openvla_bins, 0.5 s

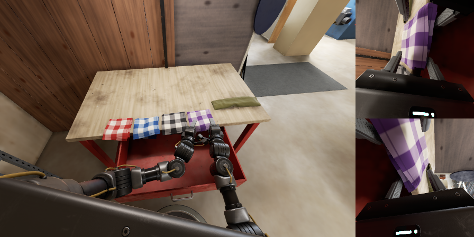R 192 40 790, 2 -51 86, -4 -86 -51, 65. L 97 52 782, 33 -49 80, 4 86 51, 65. Base. Camera 1458, 0 -64 -77

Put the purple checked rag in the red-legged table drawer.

129 130 116 128 128 128 110 129 130 116 128 128 128 110 128 128 128
